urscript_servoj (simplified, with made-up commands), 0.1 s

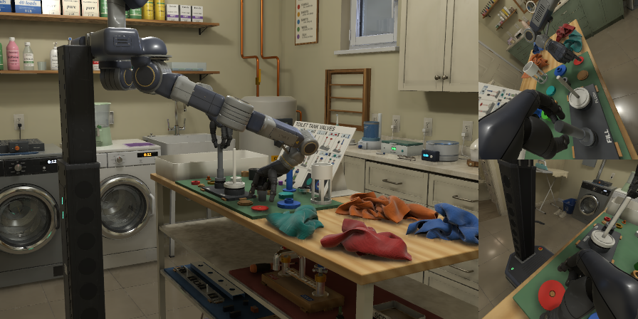R joints 43 67 -97 42 108 -102 -102, 418 -315 62, -40 -14 -91, -33 94 0, 54, tips 15 -2 125, 15 91 128, 6 44 74, -9 40 66, -21 39 59. L joints 42 84 -98 103 90 -48 -13, 441 45 197, 0 1 -100, -33 94 1, 25, tips 14 -27 124, 24 -67 126, 7 -67 125, -10 -41 64, -22 -40 58. Torso joints 704. Base. Camera -468 -1840 451, 46 87 -15, 88 -47 0
right: servoj([0.7582, 1.1766, -1.6962, 0.7254, 1.8870, -1.7788, -1.7813])
right: rq_move(112)
right: set_thumb([0.015, -0.002, 0.125])
right: set_index([0.015, 0.091, 0.128])
right: set_middle([0.006, 0.044, 0.074])
right: set_ring([-0.009, 0.040, 0.066])
right: set_little([-0.021, 0.039, 0.059])
left: servoj([0.7405, 1.4712, -1.7099, 1.7893, 1.5781, -0.8302, -0.2326])
left: rq_move(189)
left: set_thumb([0.014, -0.027, 0.124])
left: set_index([0.024, -0.067, 0.126])
left: set_middle([0.007, -0.067, 0.125])
left: set_ring([-0.010, -0.041, 0.064])
left: set_little([-0.022, -0.040, 0.058])
set_torso([0.704])
set_base([0.000, 0.000, 0.0000])

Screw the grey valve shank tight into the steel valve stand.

right: servoj([0.7573, 1.1757, -1.6964, 0.7241, 1.8865, -1.7779, -1.7823])
right: rq_move(109)
right: set_index([0.015, 0.095, 0.126])
left: servoj([0.7374, 1.4906, -1.7449, 1.9036, 1.2300, -0.8215, 0.3424])
left: rq_move(190)
left: set_thumb([0.015, -0.027, 0.124])
left: set_index([0.024, -0.066, 0.126])
left: set_ring([-0.010, -0.041, 0.065])
set_base([0.000, 0.000, 0.0001])
